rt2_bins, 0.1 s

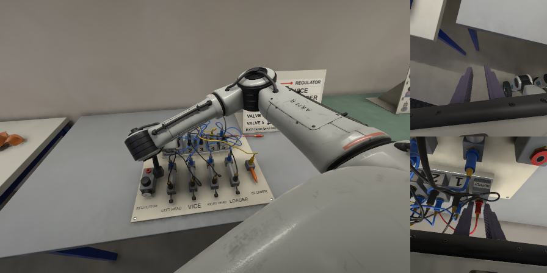R 566 -92 88, 66 -28 -70, 39 92 0, 24. L 268 460 196, 34 0 -94, 0 -100 0, 27. Base. Head -30 45. Camera 140 -41 510, 61 -35 -71, -50 -87 0

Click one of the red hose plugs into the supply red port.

0 128 128 128 128 128 128 193 128 128 128 128 128 128 200 128 128 128 128 128
